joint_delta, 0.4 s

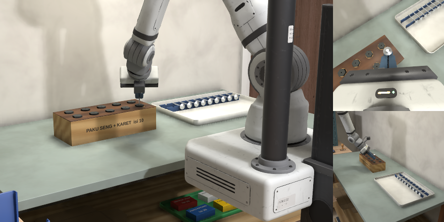R joints -18 29 127 -103 34 147, 585 45 114, 60 -38 -70, -54 -84 0, 2. Torso joints 574. Base. Camera -813 948 506, 78 -56 -26, -58 -81 0

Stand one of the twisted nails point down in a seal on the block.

R500497500503494497498 B500500500
